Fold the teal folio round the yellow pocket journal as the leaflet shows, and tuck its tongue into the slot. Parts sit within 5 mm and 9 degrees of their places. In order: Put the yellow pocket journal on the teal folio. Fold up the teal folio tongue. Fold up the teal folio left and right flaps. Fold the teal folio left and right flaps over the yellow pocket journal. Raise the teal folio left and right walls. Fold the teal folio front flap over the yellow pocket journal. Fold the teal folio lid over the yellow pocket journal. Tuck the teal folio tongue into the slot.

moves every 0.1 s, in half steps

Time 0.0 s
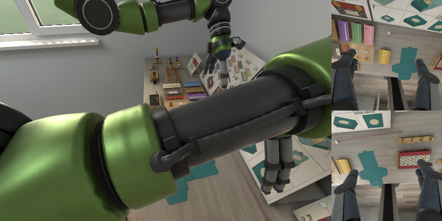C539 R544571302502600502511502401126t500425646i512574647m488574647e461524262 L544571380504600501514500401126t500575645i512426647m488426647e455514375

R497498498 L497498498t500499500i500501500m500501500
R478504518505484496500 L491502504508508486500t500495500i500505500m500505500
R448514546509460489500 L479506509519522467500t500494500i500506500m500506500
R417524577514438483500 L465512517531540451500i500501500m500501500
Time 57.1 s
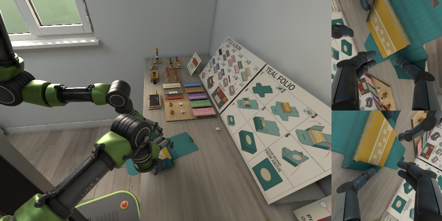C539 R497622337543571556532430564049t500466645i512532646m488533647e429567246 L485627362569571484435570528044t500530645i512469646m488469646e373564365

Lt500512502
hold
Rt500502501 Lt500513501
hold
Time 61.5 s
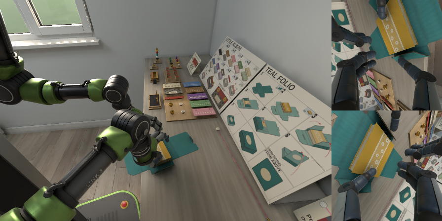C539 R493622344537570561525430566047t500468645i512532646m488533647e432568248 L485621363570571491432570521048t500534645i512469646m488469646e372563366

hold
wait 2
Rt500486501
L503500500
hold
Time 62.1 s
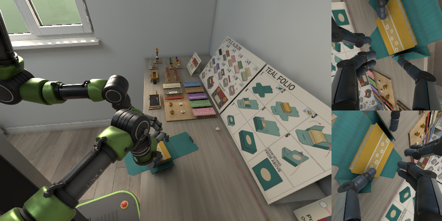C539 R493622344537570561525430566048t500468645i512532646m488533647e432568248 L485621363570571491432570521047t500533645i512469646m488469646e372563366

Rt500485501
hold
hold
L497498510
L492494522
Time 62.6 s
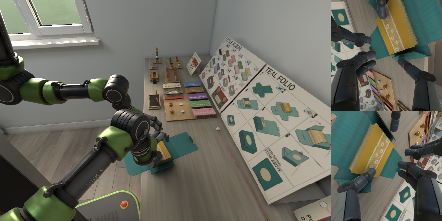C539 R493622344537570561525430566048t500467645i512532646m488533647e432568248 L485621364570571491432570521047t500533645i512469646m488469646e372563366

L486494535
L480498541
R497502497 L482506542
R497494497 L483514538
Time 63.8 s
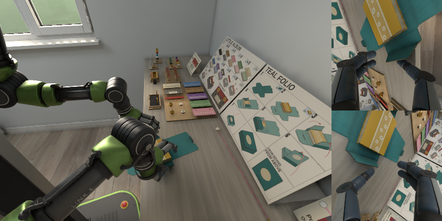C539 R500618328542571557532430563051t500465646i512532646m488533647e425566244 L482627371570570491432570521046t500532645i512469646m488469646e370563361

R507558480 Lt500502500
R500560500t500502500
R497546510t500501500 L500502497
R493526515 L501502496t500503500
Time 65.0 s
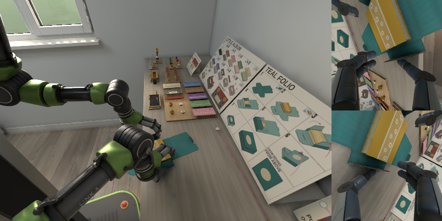C539 R498627333543571556532430564048t500468645i512532646m488533647e428566245 L484627367570571491432570521046t500532645i512469646m488469646e372563364

R498502506t500497501 Lt500505501
hold
Lt500506501
hold
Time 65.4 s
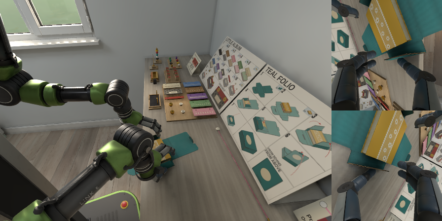C539 R498627333543571556532430564048t500467645i512532646m488533647e428567245 L484627366570571492432570521047t500532645i512469646m488469646e372563364

hold
Rt500498501
L501504496498500499500
R498502506 L502504494
R496500507 L504502493
R496498507 L504500493
R496496507 L502498494
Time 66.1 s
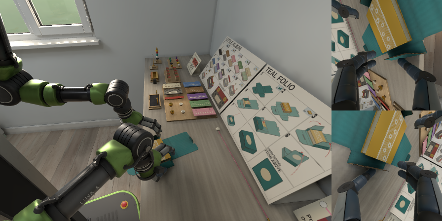C539 R498627333543571556532430564049t500466646i512532646m488533647e428567245 L484626366570571492432570522048t500534645i512469646m488469646e372563365

R498494506 L502494494
R496490507 L501492493t500504501
R496488507t500501500 L502490491
R495484509 L502488491t500501500
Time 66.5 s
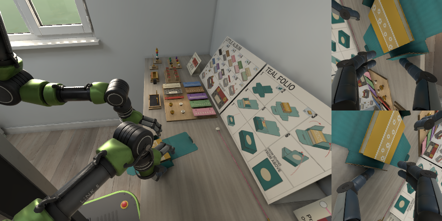C539 R498626334543571556532430564053t500463646i512532646m488533647e428567245 L484625366570571492432570522052t500538646i512469646m488469646e372563365

R495484509t500504499 L503486490t500499500
R497486510t500505499 L505486491t500496500
Rt500507499 L505490491t500494500
Rt500508499 Lt500492499
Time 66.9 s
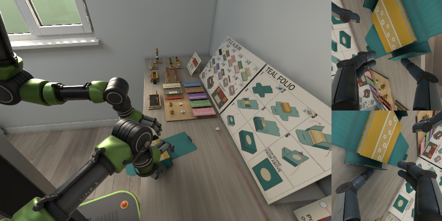C539 R497624334543571555532431565053t500462646i512532646m488533647e428567245 L484624365570571492432570522055t500541646i512469646m488469646e372563365

Lt500490499
Rt500508499 Lt500489499
Rt500507500 Lt500489499
R499500507 Lt500490499
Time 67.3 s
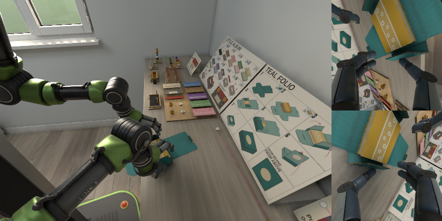C539 R497623334543571555532431565047t500469645i512532646m488533647e429567245 L484623365570571492432570522049t500535646i512469646m488469646e372563365

hold
hold
Rt500500501
Rt500498500 Lt500498500
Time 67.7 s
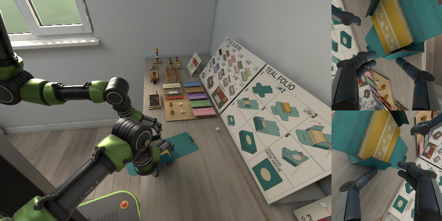C539 R497623335543571556532430564044t500471645i512532646m488533647e429567245 L485623364570571491432570521043t500529645i512469646m488469646e372563365

Lt500499500
Rt500497500 Lt500500501
Rt500496500 Lt500501500
R499500502t500496501 L503498497t500502500
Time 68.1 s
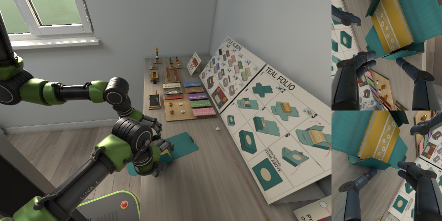C539 R497623335543571556532430564045t500470645i512532646m488533647e429567245 L485623364570571491432570521043t500529645i512469646m488469646e372563365

R496498505t500496501 L504496493t500502500
R494496510t500495501 L506494487t500502500
R491494516 L507492482t500502500
R489496519 L507494480t500502500
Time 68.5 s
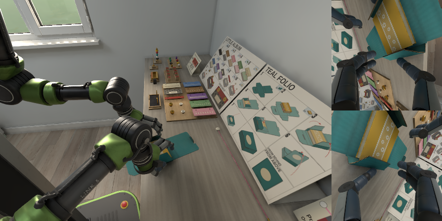C539 R497623336543571556532430564047t500468645i512532646m488533647e429567245 L485623363570571491432570521045t500531645i512469646m488469646e372563366

R490498518t500495500 L507496480t500503501
R493500515t500496500 L506500484
L505500488
R496500505 Lt500503501
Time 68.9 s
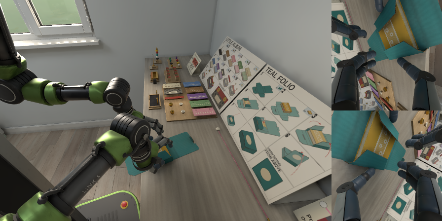C539 R496622339543571556532430564050t500465645i512532646m488533647e430567246 L486622361570571491432570521047t500533646i512469646m488469646e373564367

Rt500499501
hold
Rt500500501
Lt500501500
hold
Rt500501500
R501500498 L499500502
R508498491 L497500510t500500499
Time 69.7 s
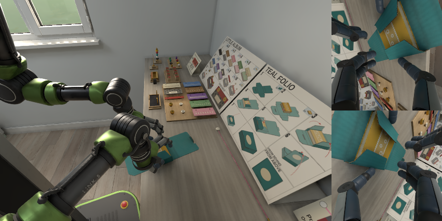C539 R496622338543571556532430564050t500465646i512532646m488533647e430567246 L486622361570571491432570521048t500534646i512469646m488469646e373564367

R514492478503498500500 L492494522500498500500
R521480463t500501499 L487484536
R512476449505504504500i500501500 L485466539
R484480442512518510500 L487442531
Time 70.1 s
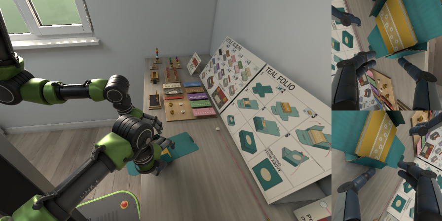C539 R498620334542570557532429563049t500467645i512532646m488533647e428567245 L485620365570571492432570521048t500534645i512469646m488469646e372563365

R457492439523534520500t500499500i500502500m500501499 L493430515496490502500t500501500i500497500m500497500
R443500446532548527500 L501438498488466508500
R443504453539558534500t500498500i500502500 L506458487479440516500t500503500i500496500m500496500
R446506462541564538500m500501500 L511476481473424522500
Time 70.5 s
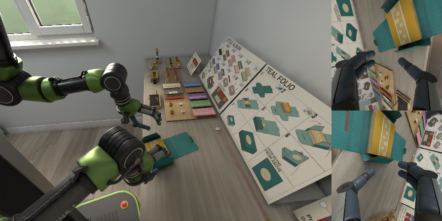C539 R491619326546568557552427544051t500466645i512533646m488533646e419563237 L484611367569572497428569508051t500535645i512466646m488466646e373564365

R451508465543566539500t500498500i500502500m500502500 L514486475471416525500t500504500i500496500m500496500
R454508468544566541500 L515492473469414526500
R452508470546566539500 L518496470468412528500t500504500i500496500m500496500
R452510470546566539500 L518498470468412528500
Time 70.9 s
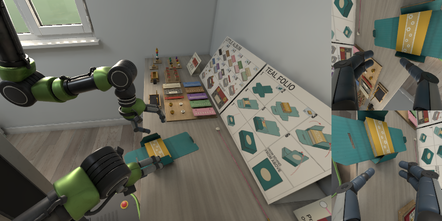C539 R484620321552565555576435505054t500464645i512535646m488535646e410558229 L487610363556582514426557464059t500539645i512463646m488463646e383567367

R452510470546566539500 L518500470467410527500t500504500i500496500m500496500
R454512471546566539500 L518502470468410525500
R451516471544564538500 L518502470468410525500t500503500i500496500m500496500
R447526470542560536500 L519504472468412525500
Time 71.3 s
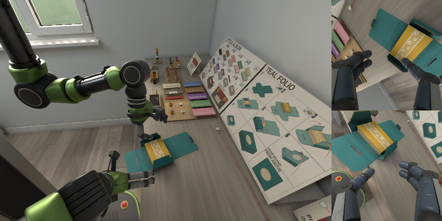C539 R477622317558564551582455464054t500464645i512535646m488535646e403552222 L489610359536591521446539425066t500542645i512459646m488459646e394568366

R449530470535550530500 L519506472467412527500
R463526476524534521500 L521506473467412527500
R480514486512518510500 L518508473467412527500
L518510476468412525500
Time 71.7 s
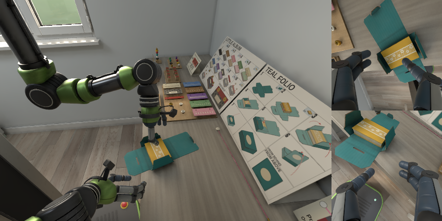C539 R471626313560564548576472441054t500464645i512535646m488535646e405548213 L491611355516597518478521405069t500543645i512457646m488457646e402569366

L515512479468412525500
L514516483468410525500
L510516488470420522500
L505512491480444514500
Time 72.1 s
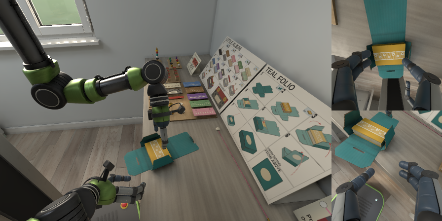C539 R471626312560564547575474440054t500464645i512535646m488535646e405548213 L493613351497600504522505403069t500543645i512457646m488457646e406569366

hold
hold
hold
L499500502500500500500
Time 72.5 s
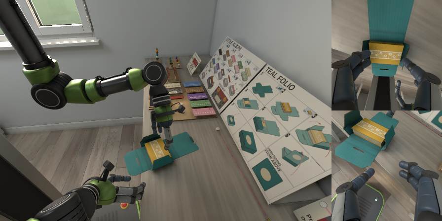C539 R471626312560564547575473440054t500464645i512535646m488535646e405548213 L494615350492600496540500408069t500543645i512457646m488457646e406569366

hold
Lt500503501i500498501m500498501
Lt500515501i500485501m500485501
Lt500534496i500465496m500465496
Lt500549486i500450486m500450486
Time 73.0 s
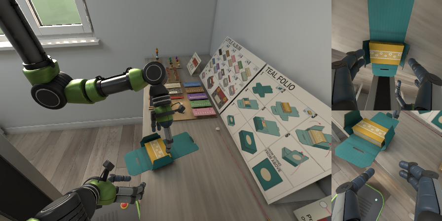C539 R471626312560564547575473440054t500464645i512535646m488535646e405548213 L494615350492600497540500408113t500565645i512435647m488435647e406569366

Lt500545481i500455481m500455481
Li500471484m500471484
Lt500513491
hold
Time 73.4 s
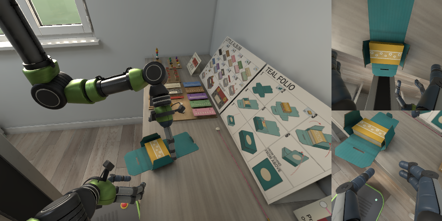C539 R471626312560564547575473440054t500464645i512535646m488535646e405548213 L494615350492600497540500408126t500603627i512398629m488398629e406569366

hold
L498528499t500495503i500505503m500505503
L497556500500498500500t500490507i500510506m500510506
L496582499t500499501i500501501m500501501
L494588500t500493505i500505504m500506504
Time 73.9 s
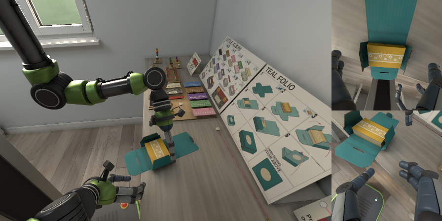C539 R471626312560564547575473440054t500464645i512535646m488535646e405548213 L494621350492600497540500408126t500596632i512404633m488404633e405569366

L496574499t500494504i500507504m500507504
L497552500t500490507i500511507m500511507
L497528500t500492505i500509505m500509505
Lt500491505i500507504m500508505
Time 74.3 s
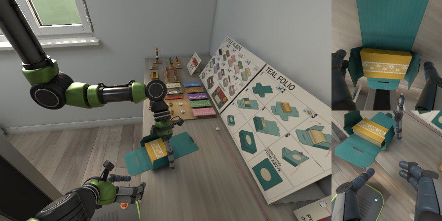C539 R471626312560564547575473440054t500464645i512535646m488535646e405548213 L494631350492600497540500409126t500589637i512412638m488412638e405569366

Lt500497502i500503502m500503502
Lt500494503i500505502m500504502
Lt500500501i500502502m500502502
Lt500491505i500510506m500510506
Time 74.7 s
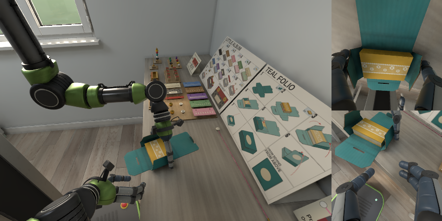C539 R471626312560564547575473440054t500464645i512535646m488535646e405548213 L493631350492600497540500409126t500583640i512417641m488417641e405569366

Lt500491505i500509506m500510506
Lt500489505i500511505m500512505
Lt500496502i500503501m500503501
Lt500487504i500508502m500509502
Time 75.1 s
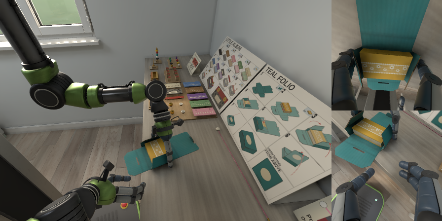C539 R471626312560564547575473440054t500464645i512535646m488535646e405548213 L493631350492600497540500409126t500576644i512425646m488426646e405569366

Lt500477506i500515504m500515504
Lt500476506i500516505m500516505
Lt500472504i500524505m500525505
Lt500478501i500521502m500522502
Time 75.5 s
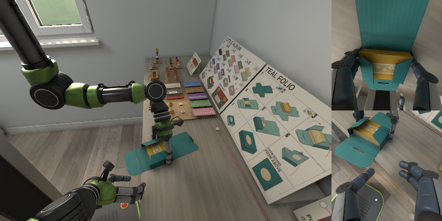C539 R471626312560564547575473440054t500464645i512535646m488535646e405548213 L494631350492600496540500409107t500561649i512436649m488436649e405569366

Li500519502m500520502
Lt500478501i500519502m500520502
Lm500519502
hold
L500500500
R496500499 L503494497
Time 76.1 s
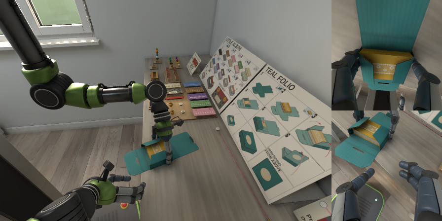C539 R471626312560564547575473440054t500464645i512535646m488535646e405548213 L493631350492600497540500409106t500561648i512437648m488437648e405569366

R494502498500498500500 L508486491
R494504498 L516478482
R498506499 L525474471
R502508501 L533474465
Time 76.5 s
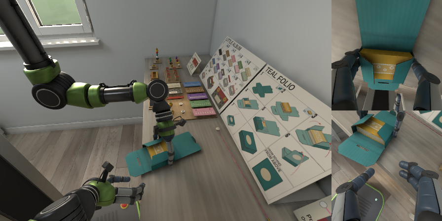C539 R471627312560564548576473440054t500464645i512535646m488535646e405547213 L496628347492600497540500409106t500561648i512437648m488437648e406569365

R506510502 L538478459
R509512505 L535484462
R510512506 L530490468
R510512506
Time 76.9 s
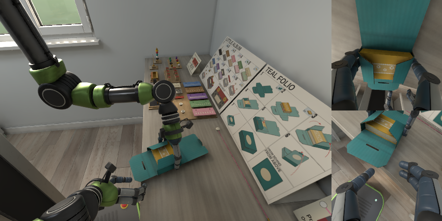C539 R472629313560564548576473440054t500464645i512535646m488535646e404549216 L501626342492600497540500409106t500561648i512437648m488437648e412568365

R509510505 L509496489
R509508505
R509502505
R509488505 L497500500
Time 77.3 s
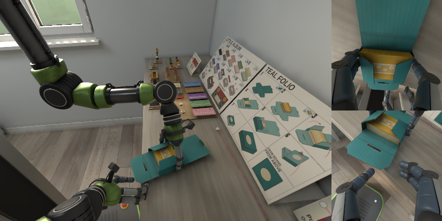C539 R474630313560564548576473441054t500464645i512535646m488535646e403550218 L502626341492600497540500409106t500561648i512437648m488437648e413568365

R507474504
R509458505
R512448508
R521442510
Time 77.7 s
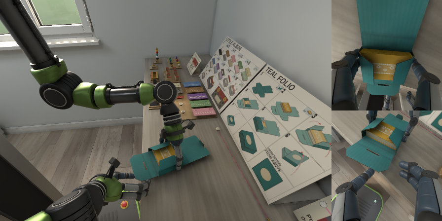C539 R475624314560564548576474441055t500463645i512535646m488535646e401549219 L502626341492600497540500409106t500561648i512437648m488437648e413568365

R526444512 L498502499
R529456512 L500510500
R531470513 L499518502
R532484515 L497524500
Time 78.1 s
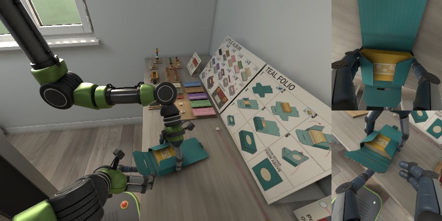C539 R480618316560564548576474441055t500463645i512535646m488535646e399550223 L502628341492600496540500409106t500561648i512437649m488437648e414568365

R535494514 L497526500
R536502513504504501500 L497522500
R538508511507506501500
R538512511511508502500
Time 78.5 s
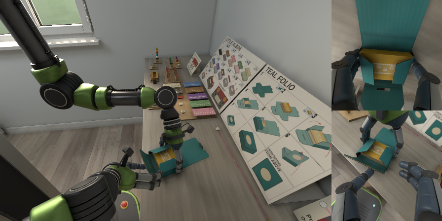C539 R485618318560563548575475439055t500463645i512535646m488535646e399553229 L502631341492600497541500409106t500561648i512437648m488437648e414568365

R538514511513510503500
R538514511514510502500
R536516510514510502500 L498500499
R535518509514510502500
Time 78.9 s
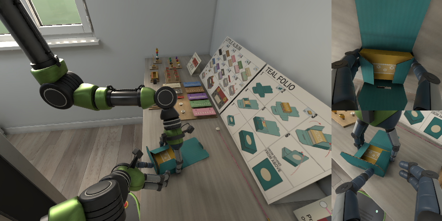C539 R491620320562560550572481434055t500463645i512535646m488535646e400556235 L502631341492600497541500409106t500561648i512437648m488437648e414568365

R530516508514510502500t500501500
R525518505513510503500t500501501
R521518503513510503500
R517520502
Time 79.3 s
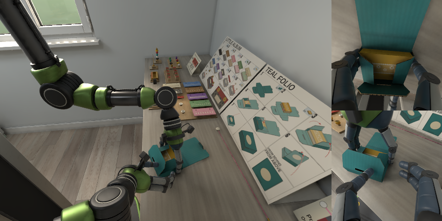C539 R495622321563558551570487429056t500462646i512535646m488535646e402558239 L502631341492600497541500409106t500561648i512437648m488437648e414568365

R514518502
R510518501t500503500
R508516499
R504514498
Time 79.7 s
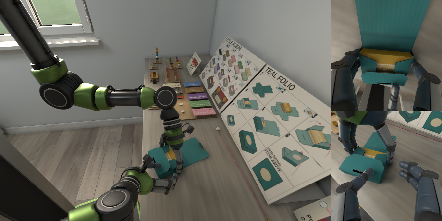C539 R497625321564557552568489428056t500462646i512535646m488535646e403559241 L502631341492600497541500409106t500561648i512437648m488437648e414568365

R500512497t500504499
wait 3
Lt500484502i500513502m500515502
Lt500495501i500504501m500505501
Lt500501500i500499500m500499500
